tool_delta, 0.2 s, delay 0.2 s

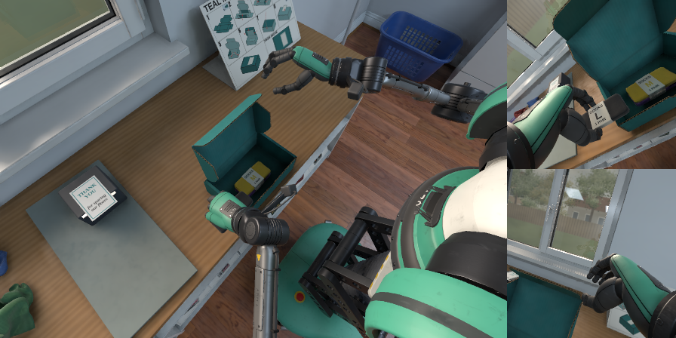R 60 464 479, -74 67 -2, -59 -64 49, 30, tips 15 24 124, 21 69 125, 4 69 125, -13 70 122, -28 72 109. L -43 650 207, -6 100 6, 76 9 -65, 41, tips 14 -18 124, 23 -74 125, 6 -74 125, -10 -43 56, -22 -42 51. Base. Camera 1545, 3 89 46, 100 -3 0

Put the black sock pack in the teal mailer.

R500500500500500500499t500500500i500499500m500499500r500499500l501500500 L582501498500501500485t501487498i499507499m500506499r500500500l501501501 B500500500
